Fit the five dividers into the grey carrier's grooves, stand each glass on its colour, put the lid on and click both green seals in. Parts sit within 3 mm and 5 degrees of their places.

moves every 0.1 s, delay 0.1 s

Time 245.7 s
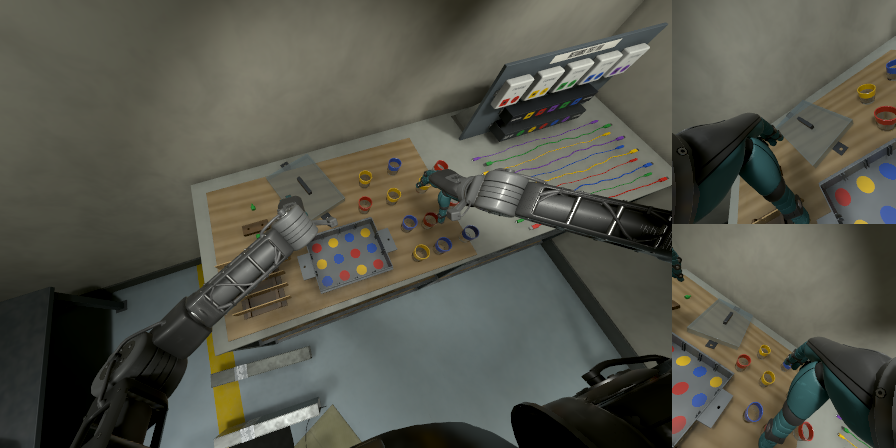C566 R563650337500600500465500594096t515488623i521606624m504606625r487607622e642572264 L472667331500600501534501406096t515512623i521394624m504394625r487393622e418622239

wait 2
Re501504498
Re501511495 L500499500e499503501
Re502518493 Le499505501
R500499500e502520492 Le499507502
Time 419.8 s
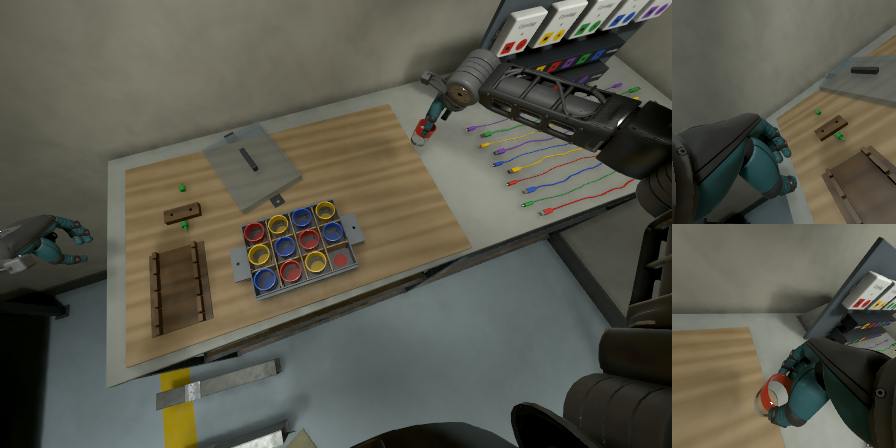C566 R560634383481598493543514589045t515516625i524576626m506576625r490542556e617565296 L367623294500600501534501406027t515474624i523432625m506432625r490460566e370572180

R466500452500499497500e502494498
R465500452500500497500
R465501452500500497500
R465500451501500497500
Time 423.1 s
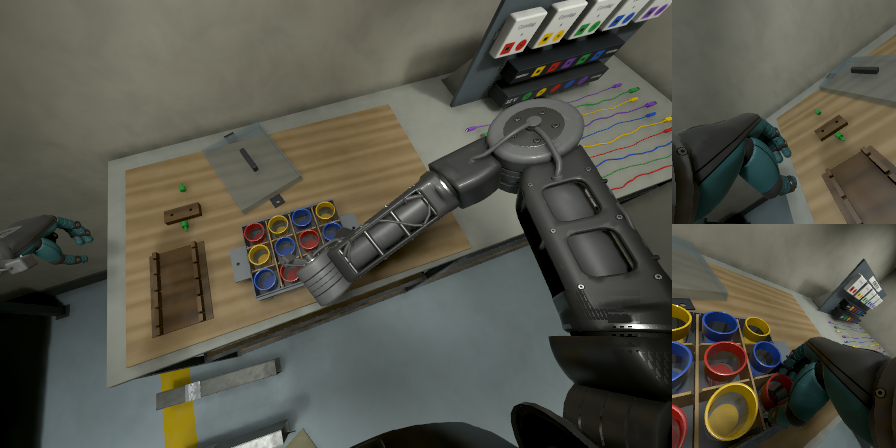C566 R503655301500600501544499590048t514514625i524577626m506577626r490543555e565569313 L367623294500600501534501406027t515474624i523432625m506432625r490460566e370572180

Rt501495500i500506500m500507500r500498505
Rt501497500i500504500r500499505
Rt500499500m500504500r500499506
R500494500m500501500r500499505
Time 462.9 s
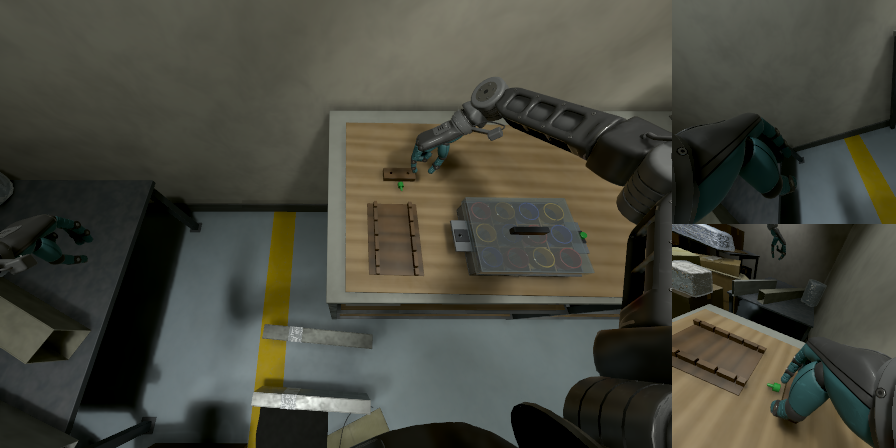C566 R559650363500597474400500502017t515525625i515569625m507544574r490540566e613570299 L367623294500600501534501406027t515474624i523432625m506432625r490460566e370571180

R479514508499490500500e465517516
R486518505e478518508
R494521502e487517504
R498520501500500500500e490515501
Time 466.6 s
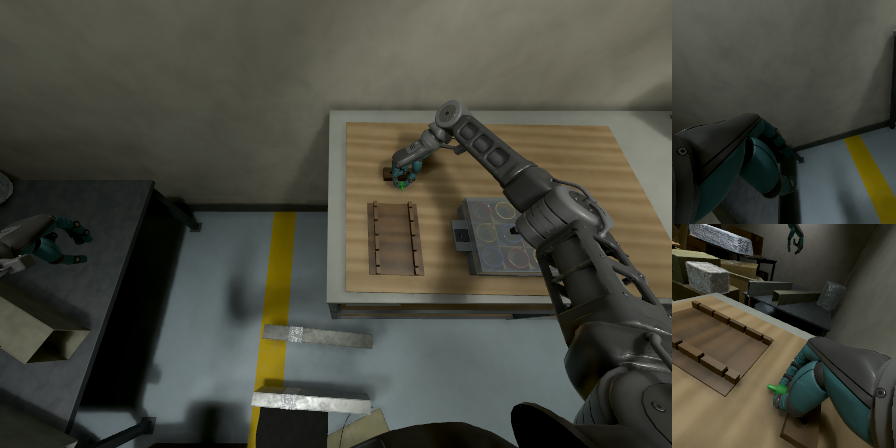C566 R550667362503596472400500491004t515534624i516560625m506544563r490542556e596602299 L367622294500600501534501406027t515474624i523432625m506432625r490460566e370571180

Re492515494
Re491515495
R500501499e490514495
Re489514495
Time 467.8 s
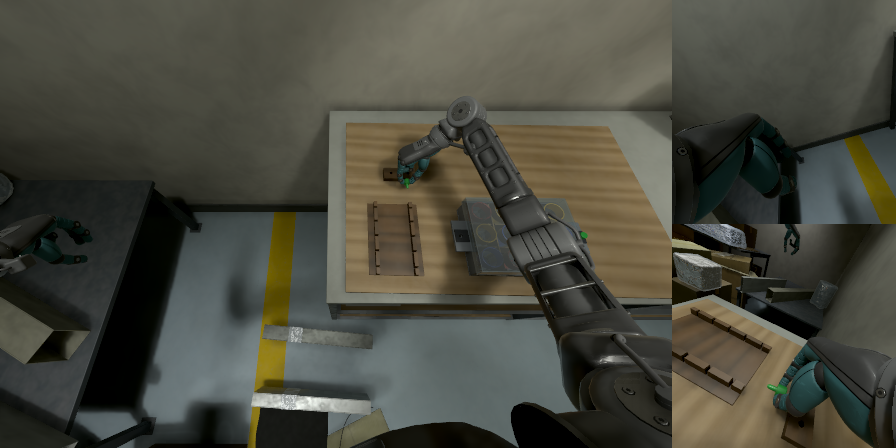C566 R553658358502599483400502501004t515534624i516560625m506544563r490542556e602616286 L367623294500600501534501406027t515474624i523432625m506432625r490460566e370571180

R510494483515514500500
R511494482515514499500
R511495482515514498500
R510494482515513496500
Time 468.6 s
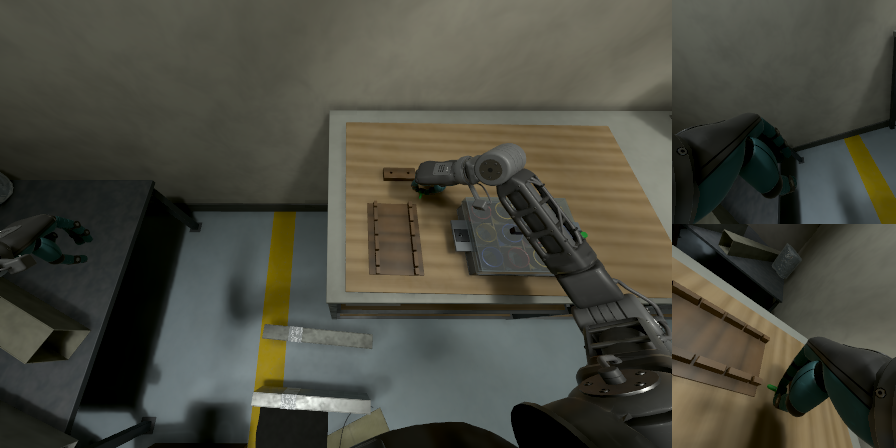C566 R560653347509597520407501536004t515534624i516560625m506544563r490542556e624620257 L367623294500600501534501406027t515474624i523432625m506432625r490460566e370571180

R509496482514513493500
R509496482513514492500
R508496483512514491500
R508497483512513491500
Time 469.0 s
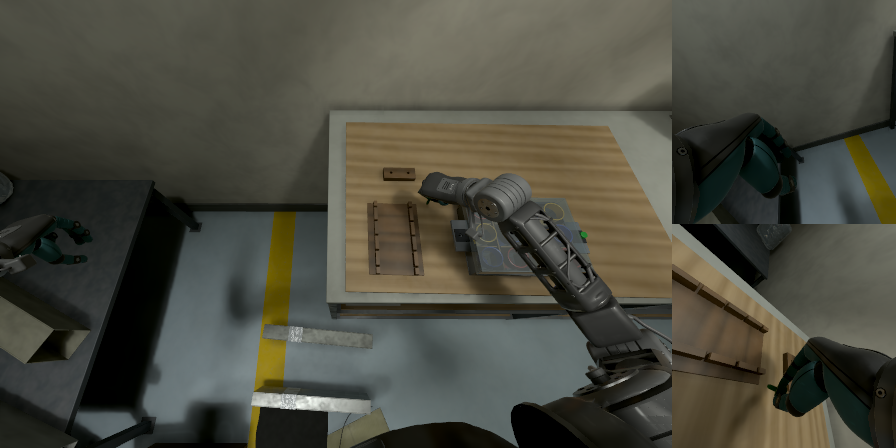C566 R564651340523591536415501553004t515534624i516560625m506544563r490542556e627621243 L367623294500600501534501406027t515474624i523432625m506432625r490460566e370571180

R508496484513513490500e486516468
R509496484513513490500
R508497484511514489500
R508497484510514488500
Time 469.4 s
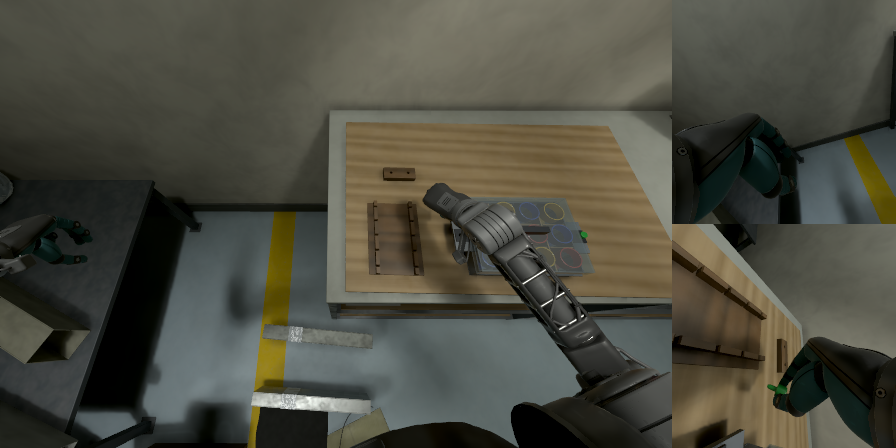C566 R568649334541579545426500567004t515534624i516560625m506544563r490542556e622627230 L367623294500600501534501406027t515474624i523432625m506432625r490460566e370571180

R508496485510514487500
R508496484510513487500
R508497484510513487500
R508496485509513487500
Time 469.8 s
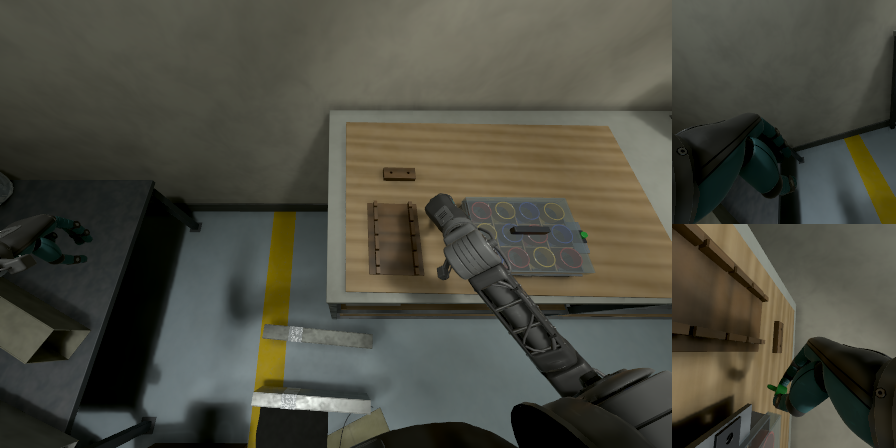C566 R572647328561565545440501580004t515534624i516560625m506544563r490542556e615632221 L367623294500600501534501406027t515474624i523432625m506432625r490460566e370571180

R508496485508513486500
R508496486507514485500
R508497486506514485500
R508498487506513485500
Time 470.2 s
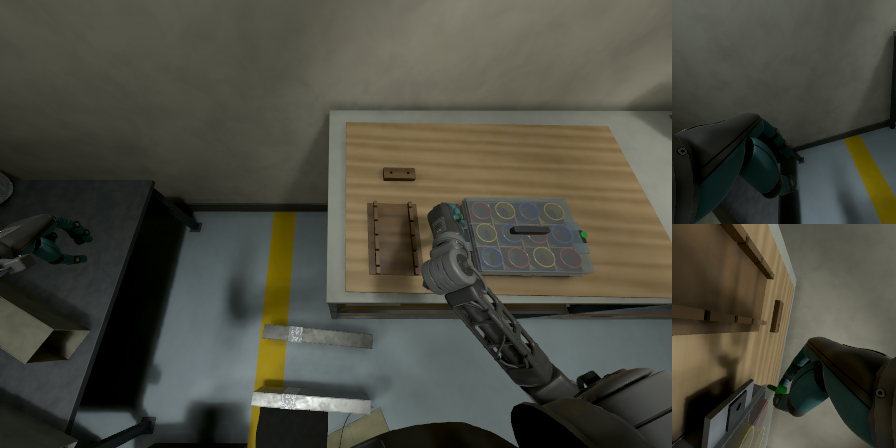C566 R577645321582545536459501591004t515534624i516560625m506544563r490542556e606636215 L367623294500600501534501406027t515474624i523432625m506432625r490460566e370571180

R507500489506513486500
R506503491505512487500
R504507493504509491500
R504513493502505494500
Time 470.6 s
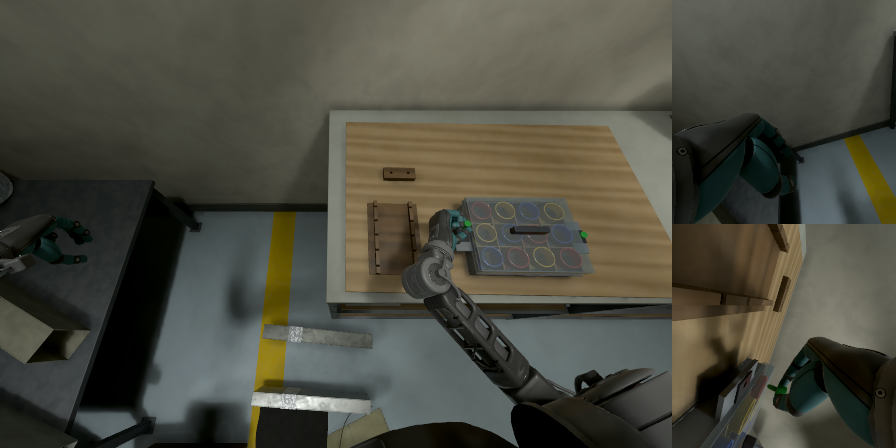C566 R580645317593528525474500596004t515534624i516560625m506544563r490542556e601638215 L367622294500600501534501406027t515474624i523432625m506432625r490460566e370571180

R504517495
R502519497
R501513500
R500506500
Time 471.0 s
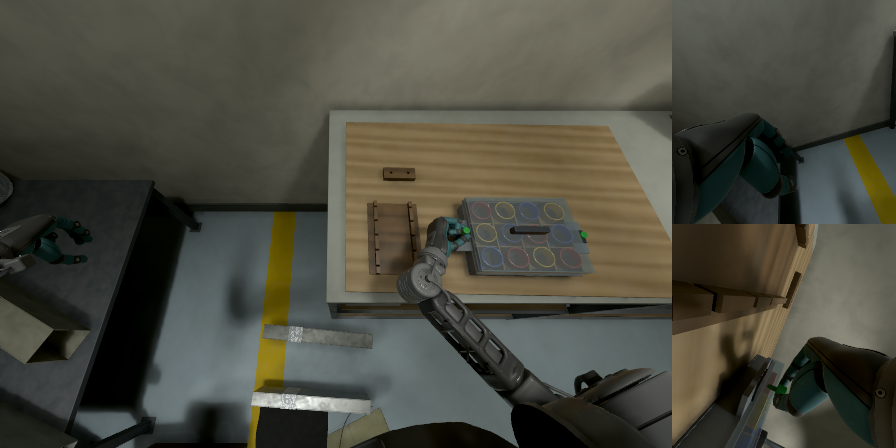C566 R581651315594526524475500597004t515534624i516560625m506544563r490542556e601638213 L367623294500600501534501406027t515474624i523432625m506432625r490460566e370571180

hold
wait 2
R501500501
R502500502501500500500
R502501502
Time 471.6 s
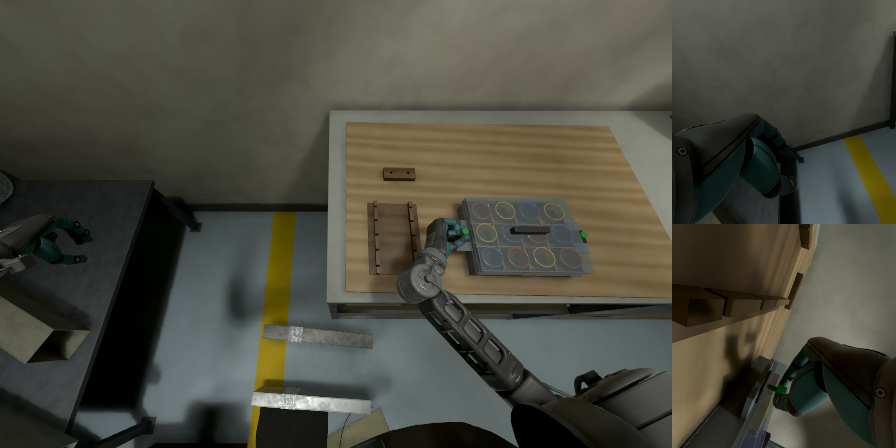C566 R581652315594526524475500597004t515534624i516560625m506544563r490542556e601638213 L367623294500600501534501406027t515474624i523432625m506432625r490460566e370571180

R501503502501500500500
R500505501
R500505500
R500505499
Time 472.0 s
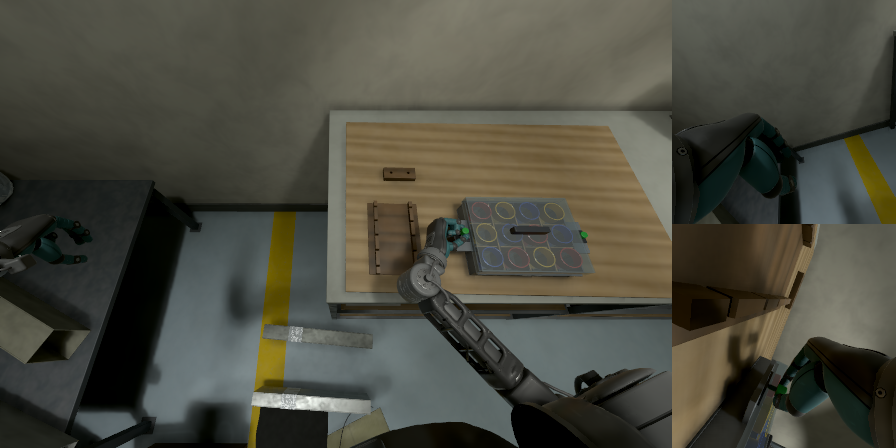C566 R581653316594525524475499597004t515534624i516560625m506544563r490542556e602638213 L367623294500600501534501406027t515474624i523432625m506432625r490460566e370571180

R500505500
R500505500
R500504500
R500503500
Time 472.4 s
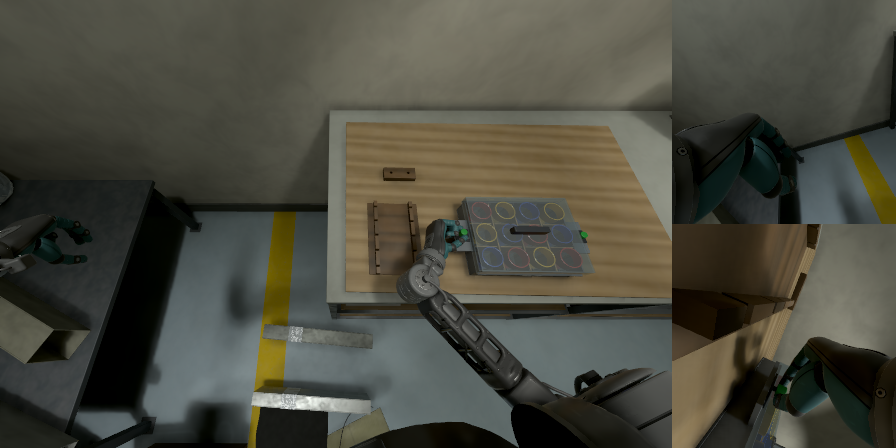C566 R581655316594525524475499597004t515534624i515560625m506544563r490542556e601638213 L367623294500600501534501406027t515474624i523432625m506432625r490460566e370571180

R500502500
hold
hold
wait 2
Rt501508498i501493498
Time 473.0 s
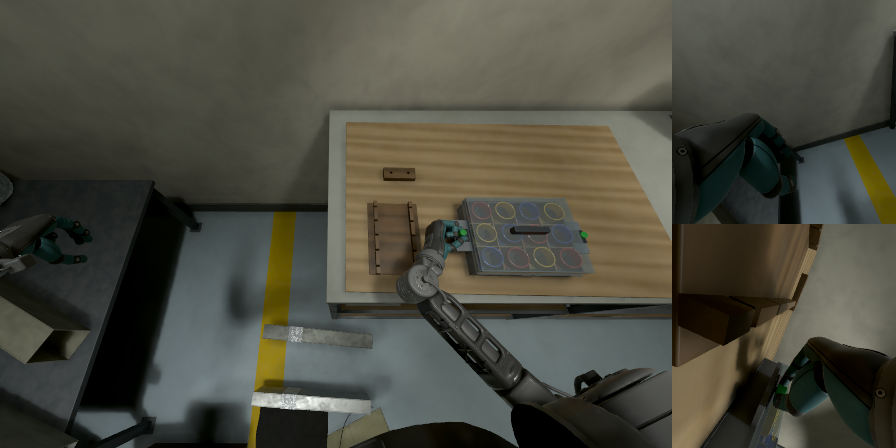C566 R581655316594525524475499597004t515534624i515561625m506544563r490542556e601638213 L367623294500600501534501406027t515474624i523432625m506432625r490460566e370571180

R500499500t500499500i500499500
R500490500t500498500i500502500
R500482500t500496500i500504500e504499503
R500480501499499502500t500493500i500507500m500500502r500499502
R500484502498499504500m500499507r500499505
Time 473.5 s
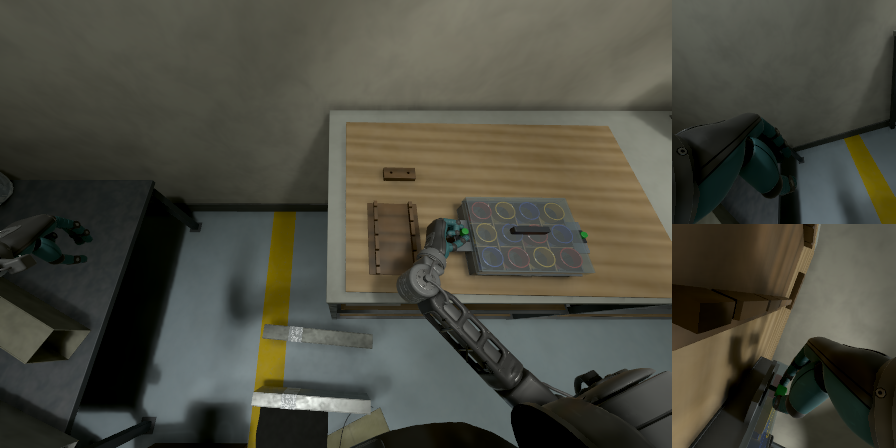C566 R581652316594526524475499597008t515531624i515563625m506544563r490542556e602638213 L367623294500600501534501406027t515474624i523432625m506432625r490460566e370571180

R500490502497499507500i500503500m500499505r500499505
R500495501497498508500t500499500r500499506
R501498501496498509500m500499504r500499505
R501499500496498509500
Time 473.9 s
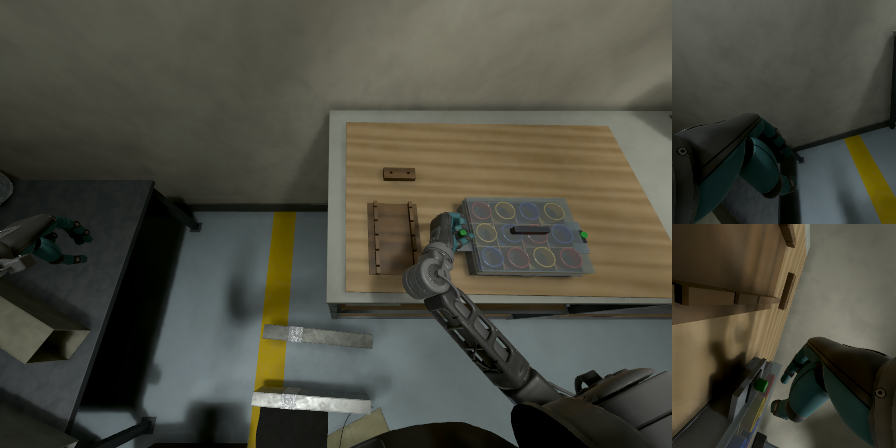C566 R581648317591534525473500596016t515525624i515569626m506543568r490541562e603638213 L367623294500600501534501406027t515474624i523432625m506432625r490460566e370571180

R500498501496498509500m500500502r500500502
R500498501496498509500m500501502
R501498501496498509500
R501499501496498509500
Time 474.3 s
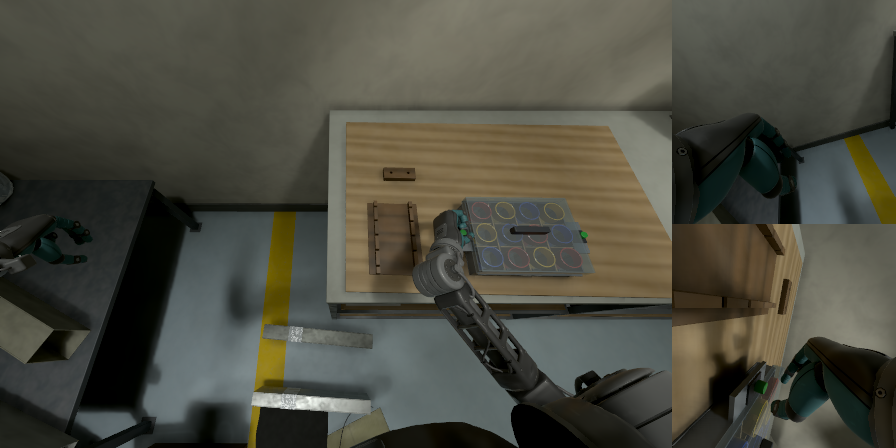C566 R581648317585546525470502596015t515525624i515569626m506542572r490540566e603637212 L367623294500600501534501406027t515474624i523432625m506432625r490460566e370571180

R500499501496497509500m500501502
R500499501496498509500
R501498502496498509500
R501499502496498509500
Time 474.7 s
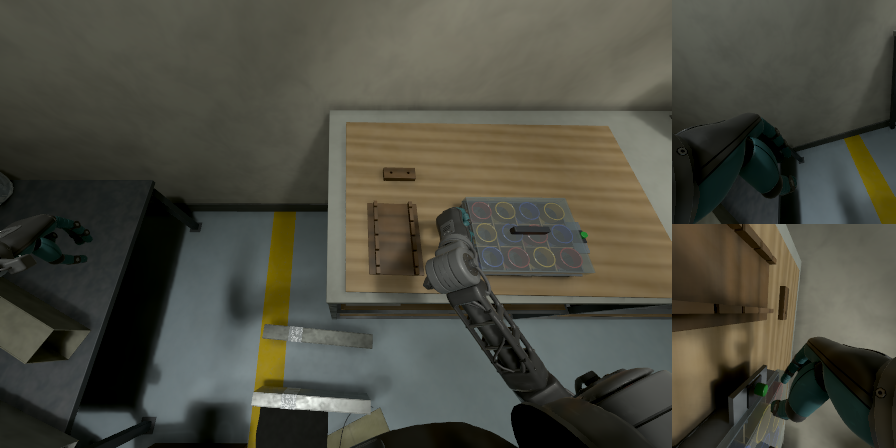C566 R581648317578558525467504594016t515525624i515569626m506543574r490540566e604637212 L367623294500600501534501406027t515474624i523432625m506432625r490460566e370571180

R501498502497498509500
R500499501496498508500
R500499501496498509500
R500499502496498509500
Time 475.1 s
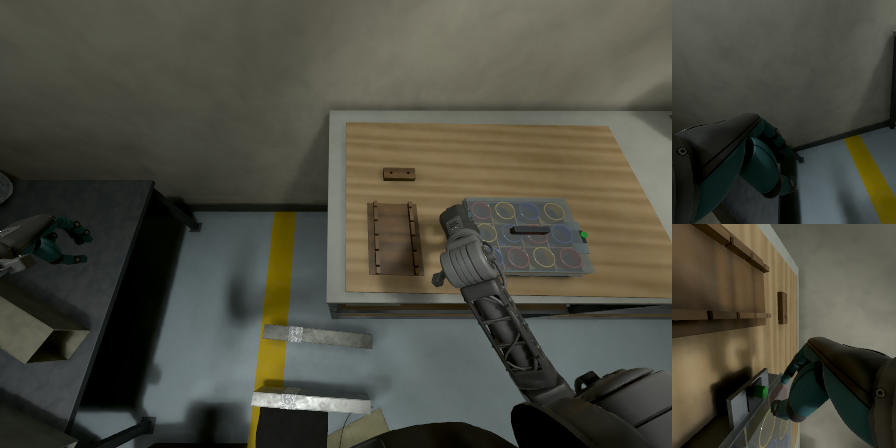C566 R581647318570568524464505593016t515525624i515569626m506543574r490540566e604637212 L367623294500600501534501406027t515474624i523432625m506432625r490460566e370571180

R501499502496498509500
R501499503496498509500
R501500503496498509500
R501500502496498509500
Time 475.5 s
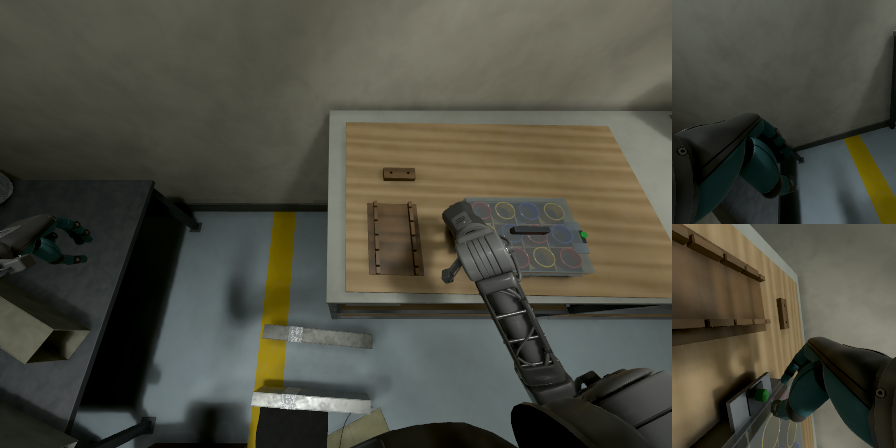C566 R581647319559578521460505591016t515525624i515569626m506543574r490540566e604637213 L367623294500600501534501406027t515474624i523432625m506432625r490460566e370571180

R501499501496498509500
R501498501496497509500
R501498501496497509500
R501499501496498509500
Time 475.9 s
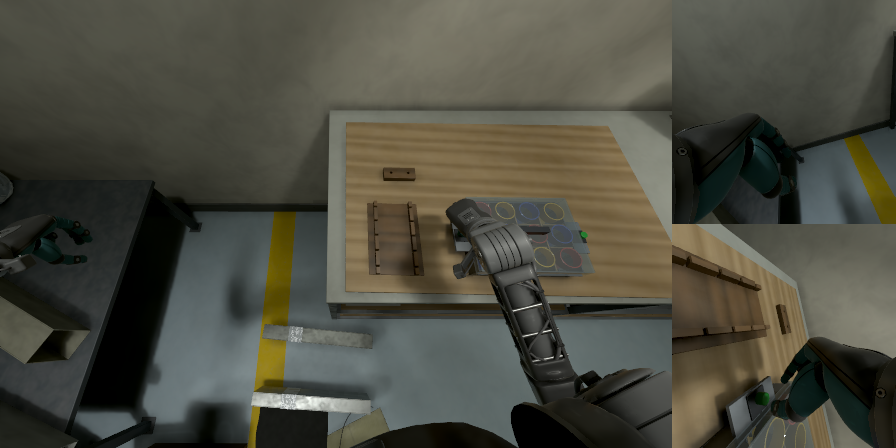C566 R581647319548586518456506589016t515525624i515569626m506543574r490540566e605637214 L367623294500600501534501406027t515474624i523432625m506432625r490460566e370571180

R501499501497498509500e503499503
R501499502497498509500
R502499502496498509500
R501499502496498509500
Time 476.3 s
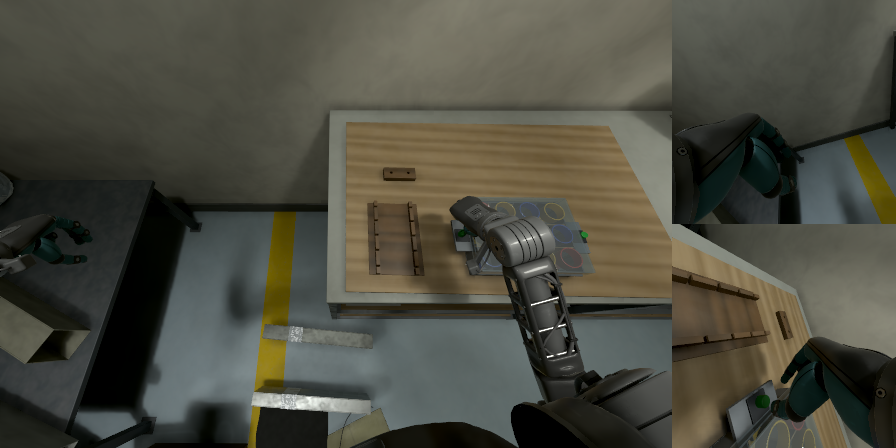C566 R580647320538591516453504588016t515525624i515569626m506543574r490540566e606636215 L367622294500600501534501406027t515474624i523432625m506432625r490460566e370571180

R501500502496498509500
R501500501496498509500
R501499501496498509500
R501499502496498508500
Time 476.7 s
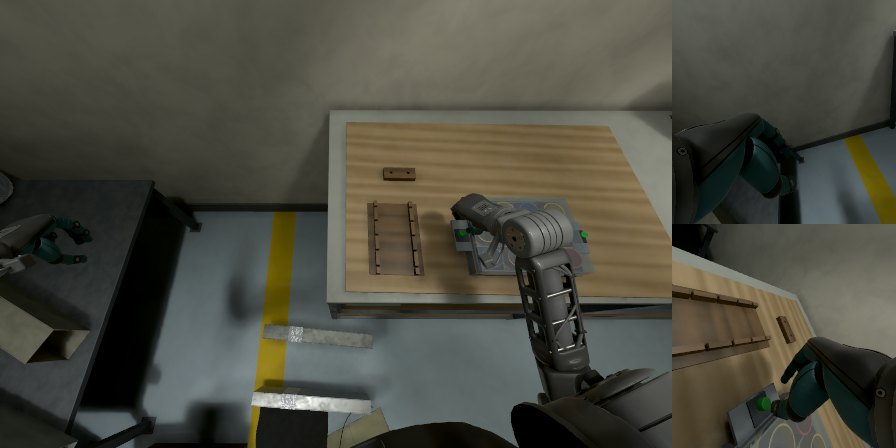C566 R580647320526596511450504586016t515525624i515569626m506543574r490540566e606637217 L367622294500600501534501406027t515474624i523432625m506432625r490460566e370571180

R501500502496498508500
R501500502496498509500
R501500502496498509500
R501500502496498509500
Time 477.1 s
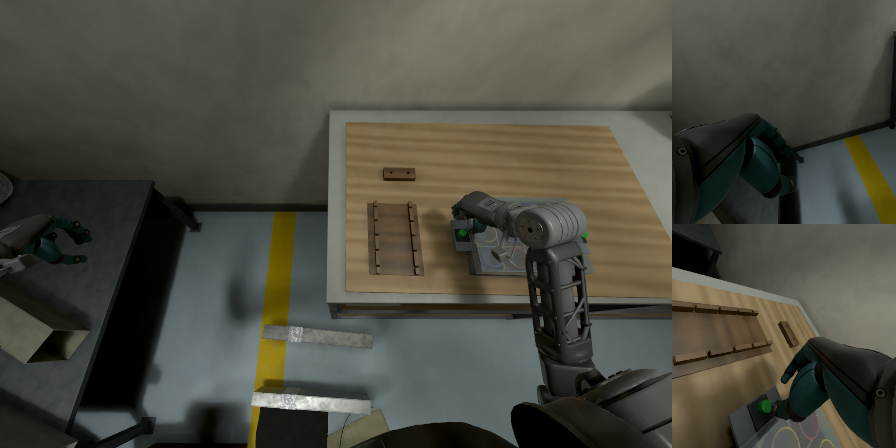C566 R580647320514599506447502585016t515525624i515569626m506543574r490540566e606637220 L367622294500600501534501406027t515474624i523432625m506432625r490460566e370571180

R501500501496498509500
R501501501497498508500
R500505501498498505500
R500510501
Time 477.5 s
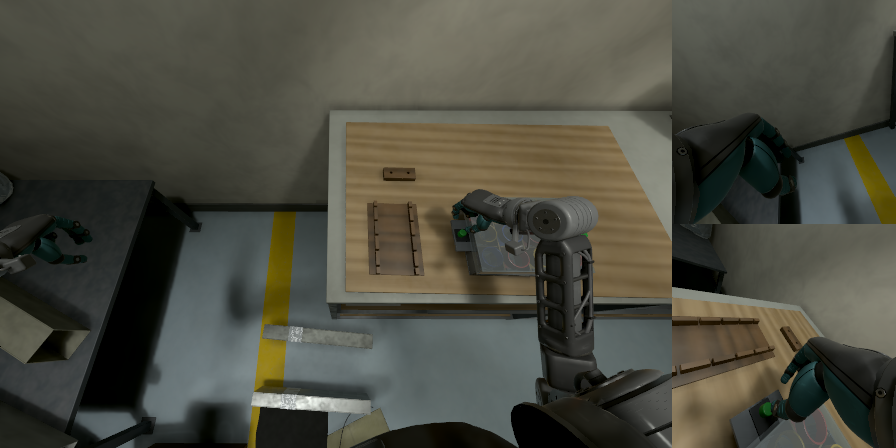C566 R580647321502600501444500583016t515525624i515569626m506543574r490540566e605638222 L367622294500600501534501406027t515474624i523432625m506432625r490460566e370571180

R499510500
R500508499
R501508499
R501511498
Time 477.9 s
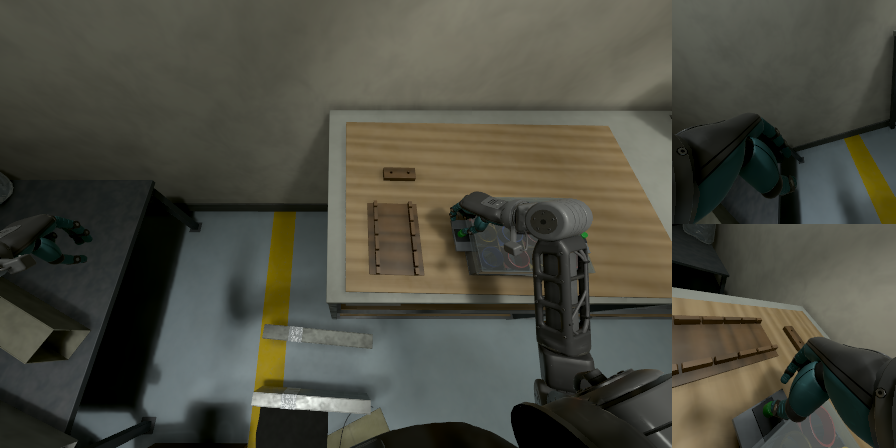C566 R580651321500600500444500583016t515525624i515569626m506543574r490540566e605638221 L367622294500600501534501406027t515474624i523432625m506432625r490460566e370571180

R501515497
R500519496
R500519496t498499501
R499517496t497499501
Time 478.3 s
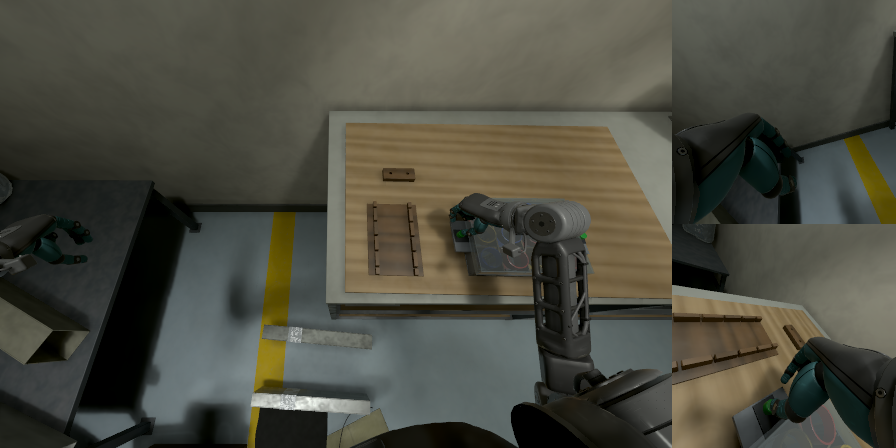C566 R580652321501600500444500583015t517526623i515569626m506543574r490540566e605638220 L367623295500600501534501406027t515474624i523432625m506432625r490460566e370572179

R498511498
R498504499t496498502
R498497501
R499491501t497497501
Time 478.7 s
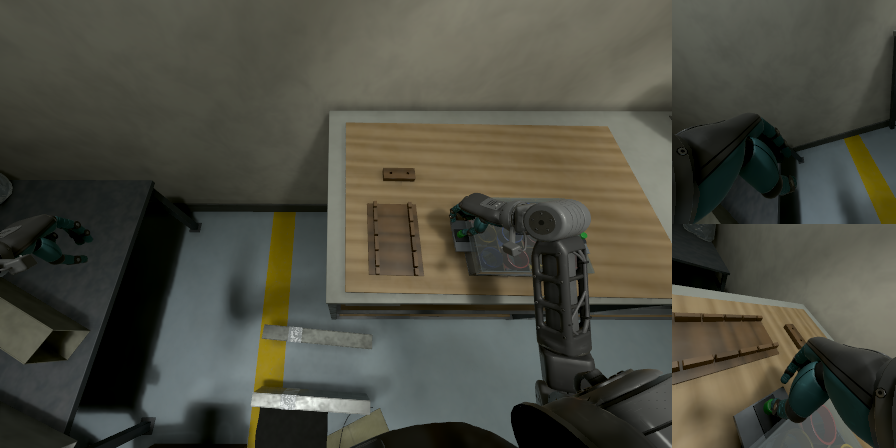C566 R580651321501600499444502583014t515527624i515569626m506543574r490540566e605638221 L367623294500600501534501406027t515474624i523432625m506432625r490460566e370571180

R500491501
R501494501501500501500t501500500
hold
hold
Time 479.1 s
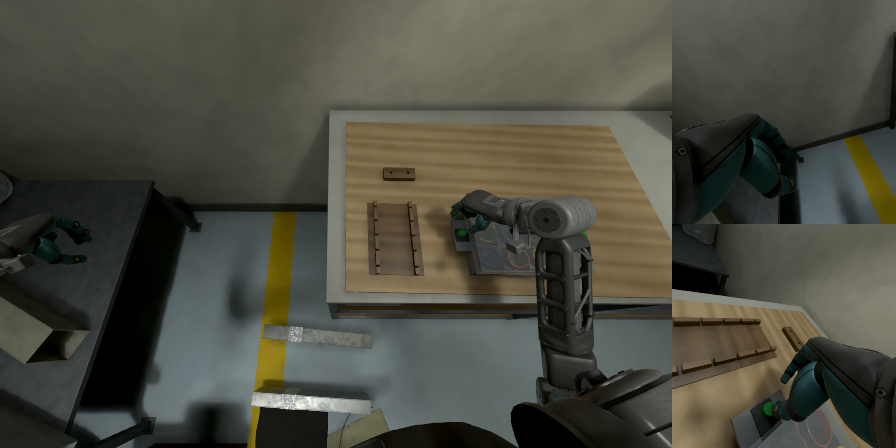C566 R580648321500600500444500583017t514524625i515569626m506543574r490540566e606638222 L367622294500600501534501406027t515474624i523432625m506432625r490460566e370571180

hold
R500488500t501489500i500510500
R498474501t501479500i500520500
R488462506t500482499e505499529
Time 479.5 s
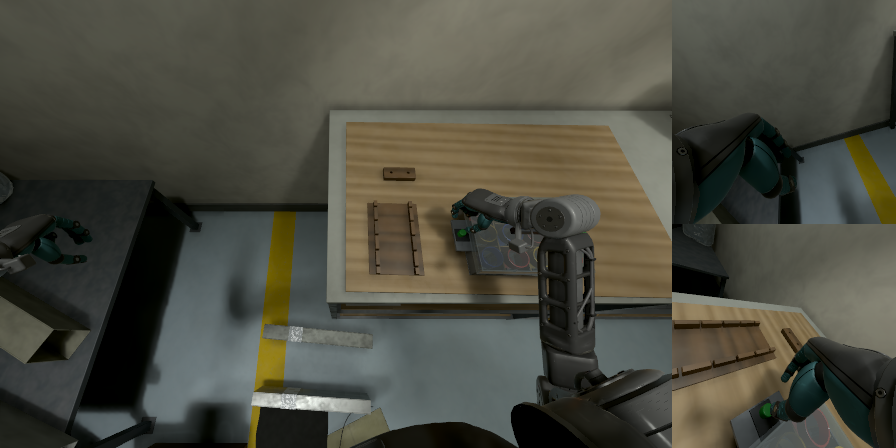C566 R580644321500600500444500583032t515515625i515579626m506544574r490540566e607637225 L367622294500600501534501406027t515474624i523432625m506432625r490460566e370571180

R476459512
R462464517
R455472520
R451477521500499500500
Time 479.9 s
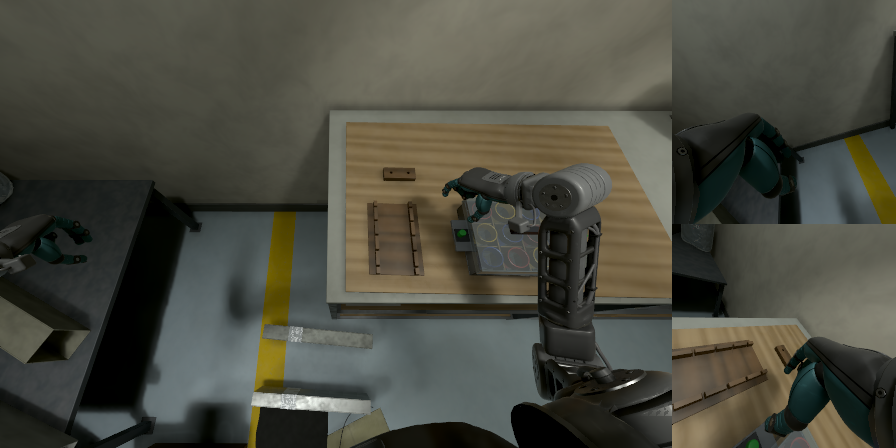C566 R569631326500600500444500583046t515505624i515589626m506544574r490540566e608637237 L367622294500600501534501406027t515474624i523432625m506432625r490460566e370571180

R452479520
R461482517
R471487512
R485493506
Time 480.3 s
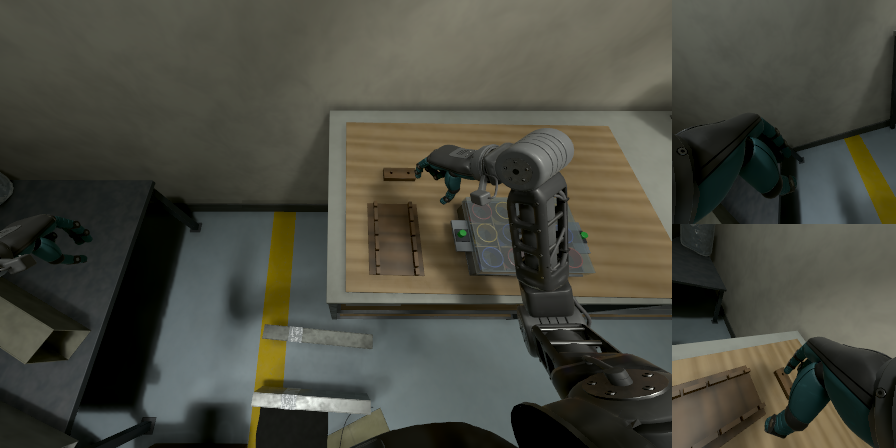C566 R551623333501600500443500582047t515505624i515589626m506544574r490540566e604634259 L367622294500600501534501406027t515474624i523432625m506432625r490460566e370571180

R494498502
hold
hold
R513499498t500497500i499503500
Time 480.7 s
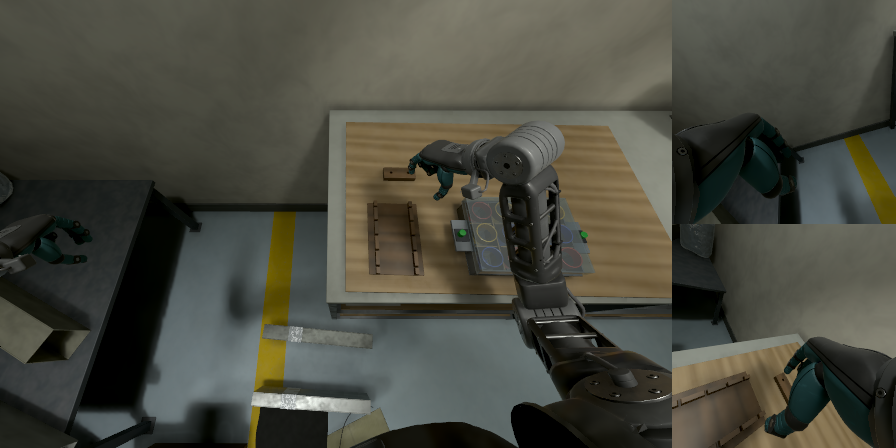C566 R550622334500600500443500582047t515505624i515589626m506544574r490540566e603634260 L367622294500600501534501406027t515474624i523432625m506432625r490460566e370571180

R527499495500499500500
R543499492i500502500e512501479
R552499490e512501475
R558499490500499500500e515499473
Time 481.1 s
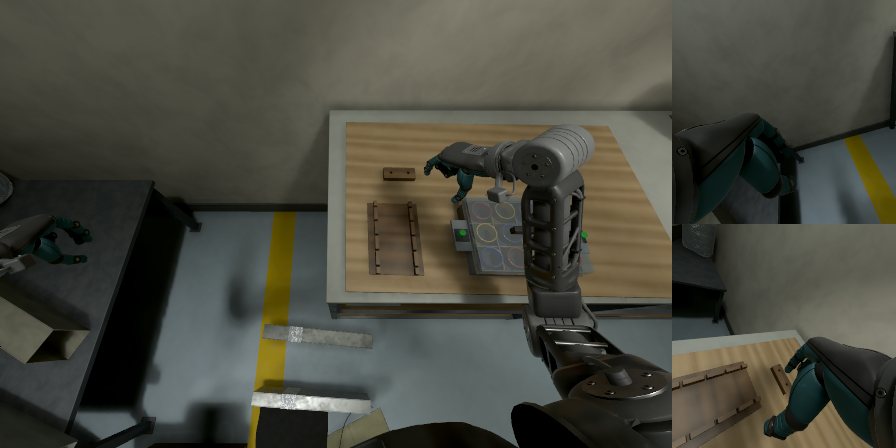C566 R564622332500600500442500582051t515502624i515591626m506544574r490540566e607634253 L367622294500600501534501406027t515474624i523432625m506432625r490460566e370571180

R561499489e526491471
R562499489500499500500e525489473
R561499489500499500500e519491476
R560499489500499500500e520488477
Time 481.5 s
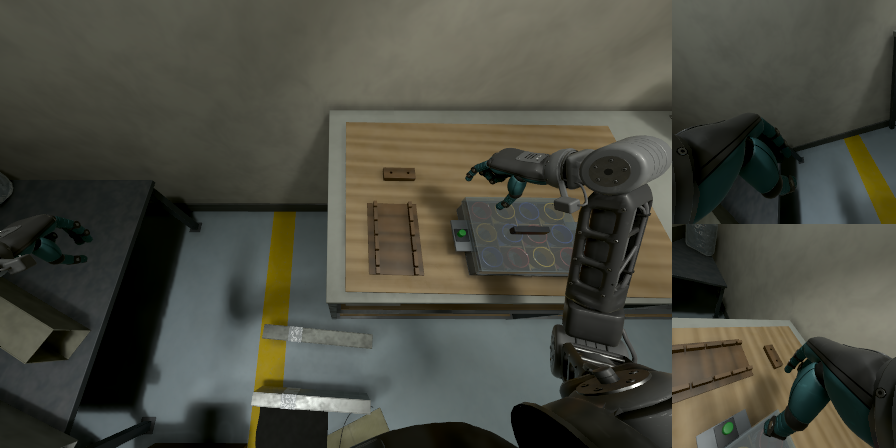C566 R588621327500600500441499581051t515502624i515592626m506544574r490540566e616631242 L367623294500600501534501406027t515474624i523432625m506432625r490460566e370571180

R560499489500499499500e519487480
R561498489500499499500e521484480
R560499489499499500500e519484482
R560499489499499500500e516485487
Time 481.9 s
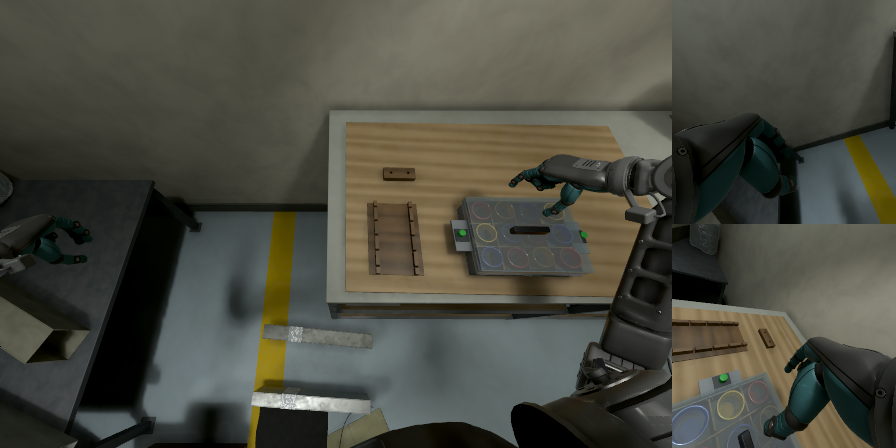C566 R609621324500600501440499580051t515502624i515592626m506544574r490540566e622627236 L367622294500600501534501406027t515474624i523432625m506432625r490460566e370571180

R560499489500498500500e516484488
R560499489e518481488
R560499489500499499500
R560499489500499499500
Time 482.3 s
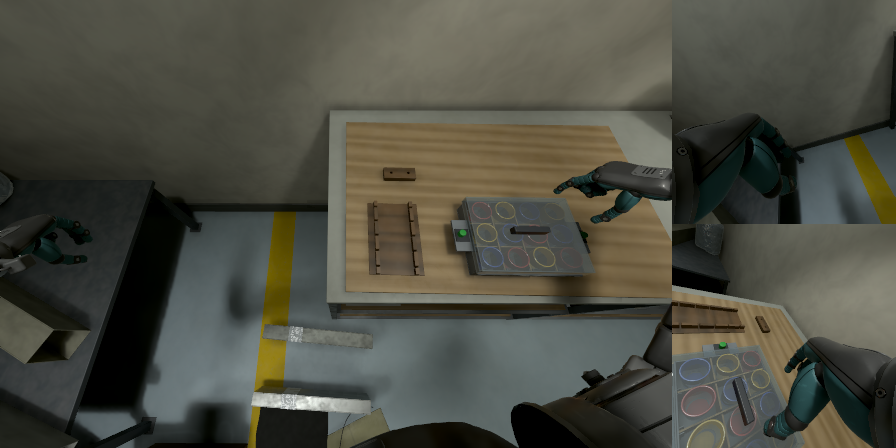C566 R636620319500600500438500578051t515502624i515592626m506544574r490540566e630618230 L367623294500600501534501406027t515474624i523432625m506432625r490460566e370571180

R559499489e517477496
R560499489e519473496
R561498488500499499500
R559499489
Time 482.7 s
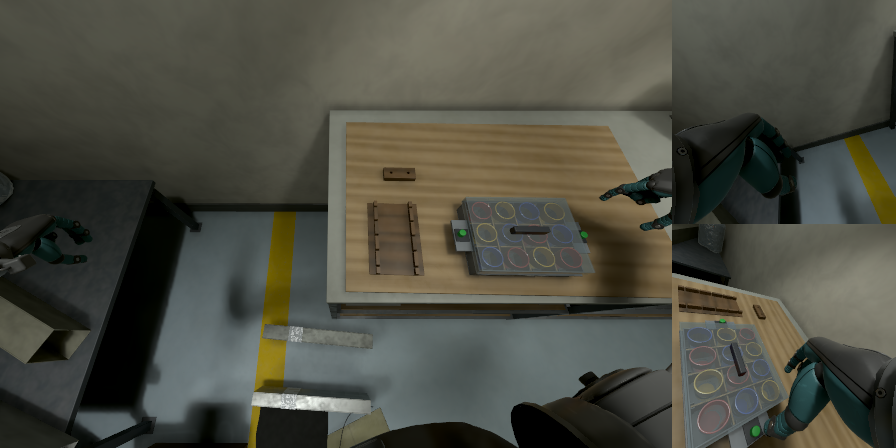C566 R657620316500600500437500578051t515502624i515592626m506544574r490540566e635612229 L367623294500600501534501406027t515474624i523432625m506432625r490460566e370571180

R555499490500499499500
R545499492499499499500
R532499494
R517500497
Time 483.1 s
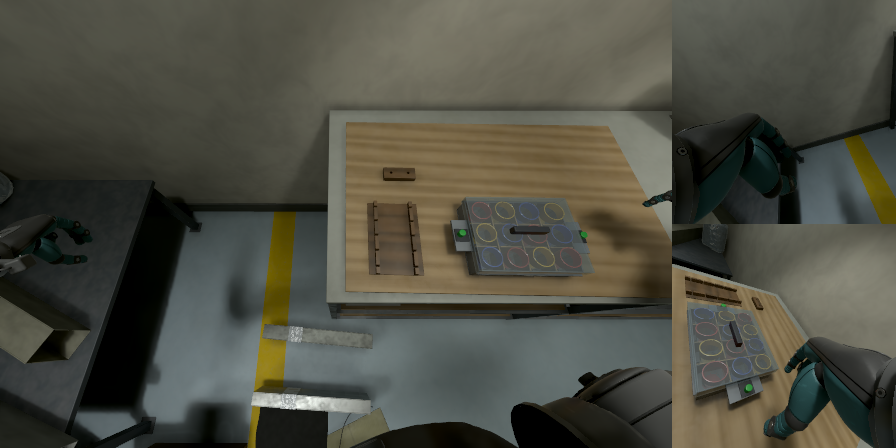C566 R679619312500600500436500577051t515502624i515592626m506544574r490540566e641602235 L367623294500600501534501406027t515474624i523432625m506432625r490460566e370571180

hold
R500501500500500500500
hold
hold
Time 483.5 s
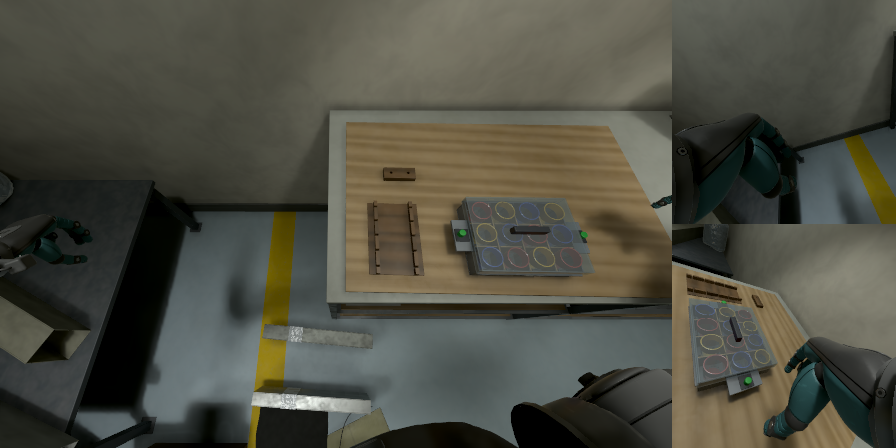C566 R681619311500600500436500576051t515502624i515592626m506544574r490540566e641601236 L367623294500600501534501406027t515474624i523432625m506432625r490460566e370571180

hold
hold
hold
hold
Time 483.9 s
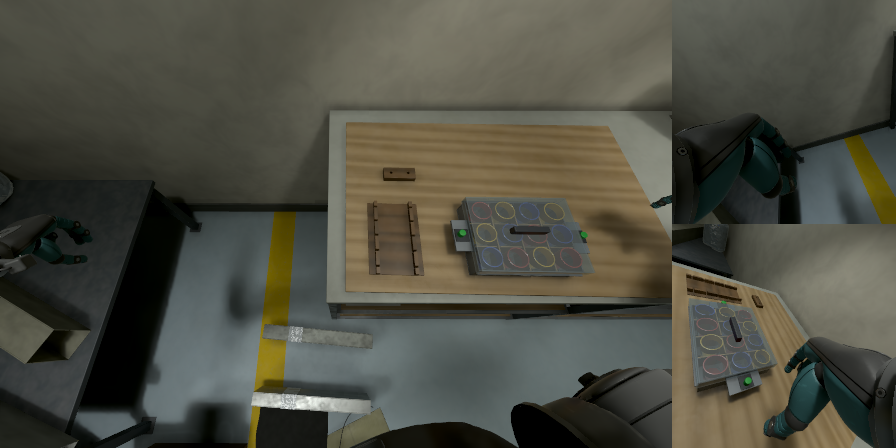C566 R680619312500600500436500576051t515502624i515592626m506544574r490540566e641601236 L367623294500600501534501406027t515474624i523432625m506432625r490460566e370571180

hold
hold
hold
hold
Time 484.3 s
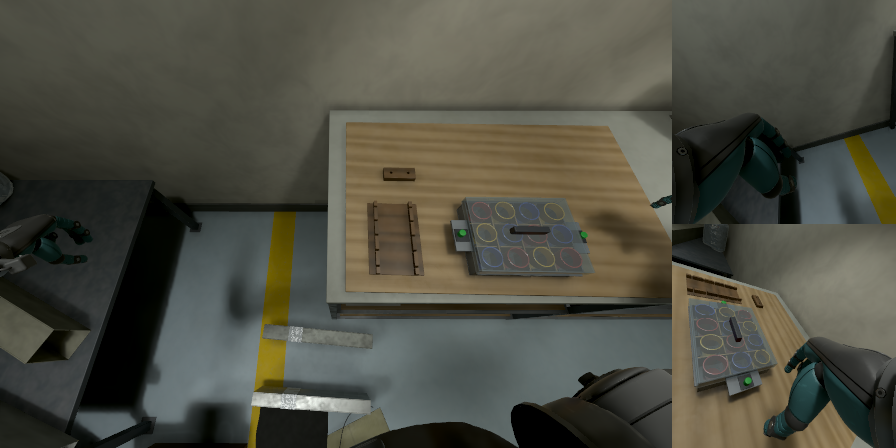C566 R680619312500600500436500576051t515502624i515592626m506544574r490540566e641601236 L367623294500600501534501406027t515474624i523432625m506432625r490460566e370571180

done
